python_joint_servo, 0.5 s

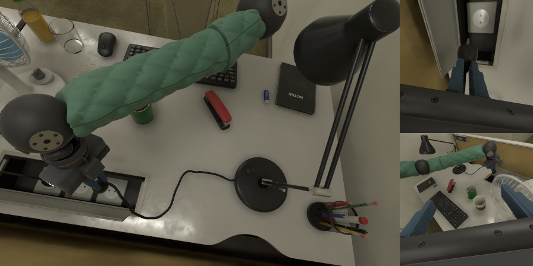R joints -3 49 38 139 -75 76 -16, 506 -390 1267, 53 76 -38, 81 -58 -4, 110. L joints 60 8 -61 63 -144 89 -60, 983 -30 874, 27 12 -95, -93 28 -23, 10. Torso joints 761. Camera 1011 171 1350, -38 3 -92, -15 98 10
right.servo_j([-0.057, 0.861, 0.656, 2.422, -1.308, 1.320, -0.271])
right.gripper.move(0.110)
left.servo_j([1.047, 0.138, -1.067, 1.099, -2.511, 1.547, -1.052])
left.gripper.move(0.010)
torso.move(0.761)

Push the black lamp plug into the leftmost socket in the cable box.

right.servo_j([-0.058, 0.859, 0.655, 2.423, -1.309, 1.320, -0.272])
left.servo_j([1.186, 0.001, -1.331, 0.851, -2.454, 1.640, -1.053])
left.gripper.move(0.000)
